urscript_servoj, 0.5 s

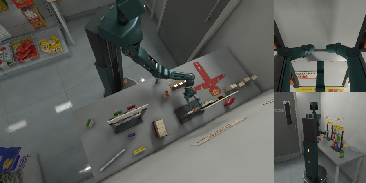R joints -21 35 57 -73 -92 25, 690 -7 178, 82 -58 5, 48 71 52, 35, tips 0 -24 151, 20 11 150, -26 15 152. Torso joints 673. Base. Camera 341 -507 1226, -11 34 -94, 88 47 7
servoj([-0.3709, 0.6131, 0.9975, -1.2712, -1.6110, 0.4325])
rq_move(195)
set_thumb([0.000, -0.024, 0.151])
set_index([0.020, 0.011, 0.150])
set_middle([-0.026, 0.015, 0.152])
set_torso([0.673])
set_base([0.000, 0.000, 0.0000])

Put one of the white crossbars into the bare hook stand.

servoj([-0.3601, 0.6305, 0.9422, -1.2687, -1.5878, 0.4655])
rq_move(220)
set_thumb([0.000, -0.021, 0.150])
set_index([0.014, 0.008, 0.148])
set_middle([-0.015, 0.009, 0.148])
set_base([0.000, 0.000, -0.0006])
